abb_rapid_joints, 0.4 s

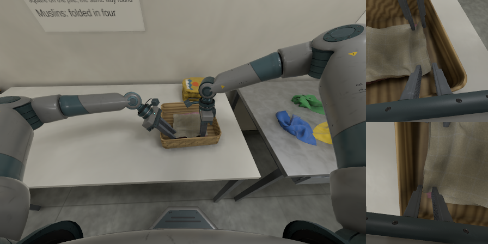R joints 105 23 -123 107 -73 63 -17, 519 -102 36, -17 0 -99, 99 -1 -17, 24. L joints 79 43 -97 109 109 -48 -38, 517 53 37, -15 -64 -75, -99 6 15, 27. Torso joints 654. Base. Head 0 49. Camera 134 1 576, 66 0 -75, 0 -100 0
T_ROB_R: MoveAbsJ [104.6,23.4,-122.7,106.9,-73.3,63.4,-16.6], vmax, fine, tool0;
T_ROB_R: g_MoveTo 23.8;
T_ROB_L: MoveAbsJ [79.2,43.4,-96.7,109.2,108.8,-48.4,-37.5], vmax, fine, tool0;
T_ROB_L: g_MoveTo 27.0;
Set_torso [653.9];
Set_base [0.0,0.0,0.0];
Set_head [0.0,48.7];

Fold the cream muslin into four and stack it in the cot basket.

T_ROB_R: MoveAbsJ [106.8,24.7,-120.5,106.9,-69.8,66.2,-18.4], vmax, fine, tool0;
T_ROB_R: g_MoveTo 23.9;
T_ROB_L: MoveAbsJ [82.8,43.1,-95.8,109.8,110.4,-52.5,-34.7], vmax, fine, tool0;
T_ROB_L: g_MoveTo 24.0;
Set_base [0.0,0.2,0.0];
Set_head [0.0,48.6];
